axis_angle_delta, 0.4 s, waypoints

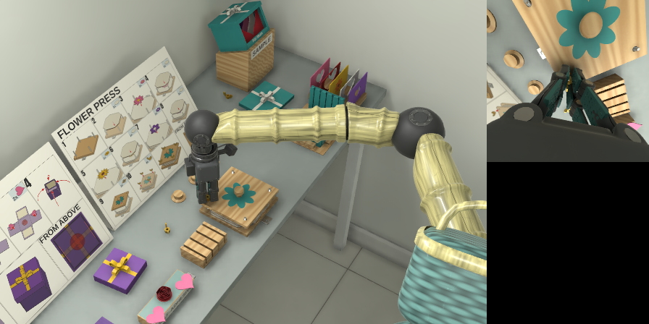R 833 -38 868, 0 0 -100, -96 28 0, 7. Base. Camera -182 441 2143, 60 -35 -72, -50 -87 0

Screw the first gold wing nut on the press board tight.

position: 0.0 0.1 0.0; rotation: 0.03 -0.01 1.00 2.1; gripper: 3.8
base: 0.0 0.0 0.0
